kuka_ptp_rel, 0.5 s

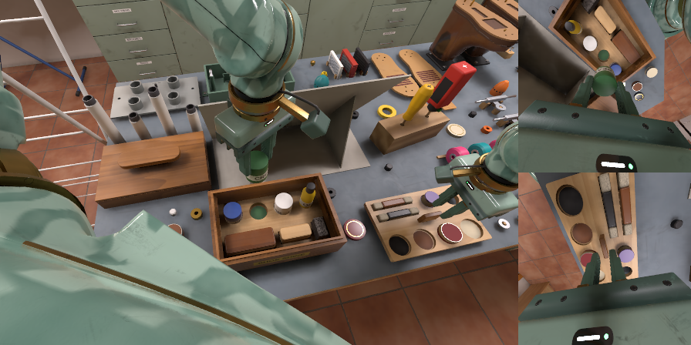R joints 70 33 -75 85 102 -107 -50, 517 -184 86, 0 1 -100, 72 69 0, 18. L joints 131 40 -128 135 123 -74 -1, 330 171 226, -2 0 -100, -97 25 2, 41. Torso joints 351. Base. Head 32 57. Camera 121 37 574, 46 28 -84, 52 -85 0

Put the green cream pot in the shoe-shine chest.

R: PTP_REL {A1 -0.33, A2 -0.11, A3 0.05, A4 -0.28, A5 -0.34, A6 0.26, A7 -0.30}
L: PTP_REL {A1 -20.29, A2 -0.37, A3 0.37, A4 -3.58, A5 -21.07, A6 1.11, A7 6.62}
L: GRIP(34.7)
SET_torso({t1 2.2})
